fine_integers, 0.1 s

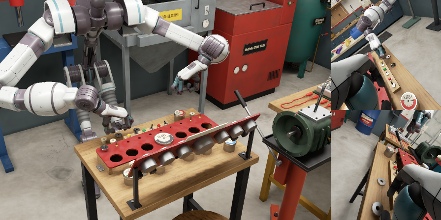R 601 -91 851, 1 9 -100, 17 98 9, 21, tips 24 30 133, 25 87 135, 9 54 93. L 625 240 984, 1 -1 -100, 1 100 -1, 21, tips 24 -30 133, 25 -87 135, 8 -55 93. Base. Camera 1916 -584 1806, -75 42 -51, 47 88 3
60131,-9109,85085,2645,31218,1385,2052,2415,2959,13330,2509,8686,13509,850,5416,9286,62472,24048,98422,167,31360,-162,2068,2404,-2958,13330,2518,-8679,13516,830,-5454,9268,0,0,0

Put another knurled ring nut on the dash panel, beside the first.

60104,-9158,84552,2684,31241,1415,2116,2419,2948,13332,2480,8687,13499,852,5417,9298,62452,24021,98434,166,31358,-164,2064,2394,-2950,13329,2518,-8697,13523,831,-5464,9269,2,-23,0
